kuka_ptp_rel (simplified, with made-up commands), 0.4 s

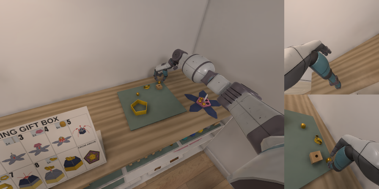R joints 71 47 -40 58 85 -64 -48, 851 -491 866, 0 0 -100, 75 66 0, 12, tips 22 36 153, 23 81 154, 9 54 91. L joints 73 53 -23 110 56 -98 30, 713 370 1197, 0 0 -100, -100 0 0, 119, tips 22 14 152, 30 -130 154, 6 -130 154. Torso joints 494. Base. Head -24 44. Camera 182 -33 1464, 66 -29 -69, -41 -91 0

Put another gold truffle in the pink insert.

R: PTP_REL {A1 -0.37, A2 -0.36, A3 0.13, A4 -0.65, A5 -0.01, A6 0.42, A7 -0.65}
R: GRIP(5.5)
R: SET_thumb({thumb_x 0.3, thumb_y 6.3, thumb_z -0.1})
R: SET_index({index_x 0.4, index_y -5.6, index_z 0.1})
